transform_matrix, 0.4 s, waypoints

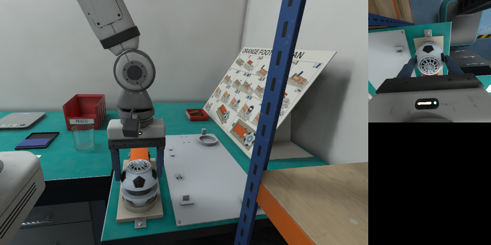R 59 -352 88, 0 0 -100, -1 100 0, 79. Base. Camera -334 -360 359, 91 -20 -36, -20 -98 5
matrix: -1.000 -0.008 0.000 0.059 -0.008 1.000 -0.005 -0.352 0.000 -0.005 -1.000 0.088; gripper: 0.079
base: 0.000 0.000 0.000

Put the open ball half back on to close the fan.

matrix: -1.000 -0.008 0.000 0.059 -0.008 1.000 -0.005 -0.352 0.000 -0.005 -1.000 0.078; gripper: 0.066
